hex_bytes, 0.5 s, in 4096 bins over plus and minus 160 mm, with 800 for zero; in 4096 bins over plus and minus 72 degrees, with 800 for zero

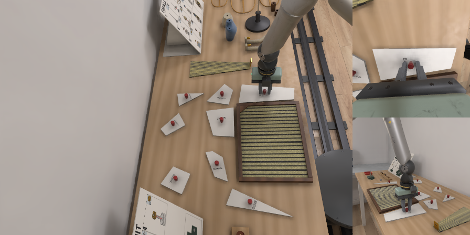R 196 1038 861, 0 100 1, 98 0 -17, 23. Base. Camera 1062, -14 80 59, 99 17 0

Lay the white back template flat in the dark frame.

7F080871C8008007E4FFF800800800
